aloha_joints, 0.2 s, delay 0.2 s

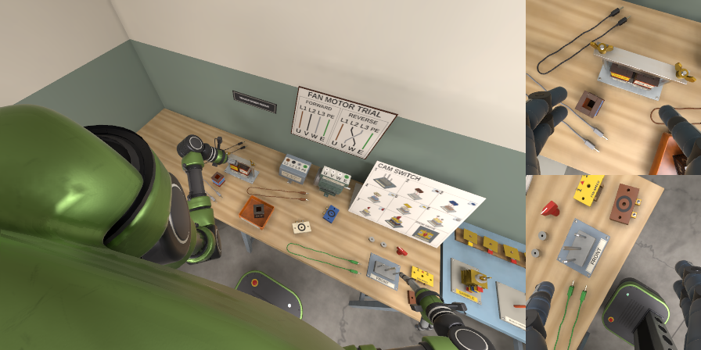R joints 52 -21 123 45 -86 91, 339 -401 197, 22 -14 -97, -80 -59 -10, 126, tips 0 -75 146, 12 74 147, -12 74 147. L joints 44 4 103 44 -99 64, 485 474 221, 42 19 -89, 30 -95 -6, 100, tips 0 59 146, 12 -57 147, -12 -58 147. Torso joints 841. Camera 92 35 983, 46 26 -85, 50 -87 0
[0.764, 0.064, 1.802, 0.776, -1.733, 1.110, 0.79, 0.000, 0.059, 0.146, 0.012, -0.057, 0.147, -0.012, -0.058, 0.147, 0.902, -0.365, 2.150, 0.787, -1.509, 1.590, 1.00, 0.000, -0.075, 0.146, 0.012, 0.074, 0.147, -0.012, 0.074, 0.147, 0.841]

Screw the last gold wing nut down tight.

[0.977, 0.034, 1.823, 0.813, -1.742, 1.153, 0.79, 0.000, 0.059, 0.146, 0.012, -0.057, 0.147, -0.012, -0.058, 0.147, 0.901, -0.364, 2.150, 0.787, -1.508, 1.591, 1.00, 0.000, -0.075, 0.146, 0.012, 0.074, 0.147, -0.012, 0.074, 0.147, 0.841]
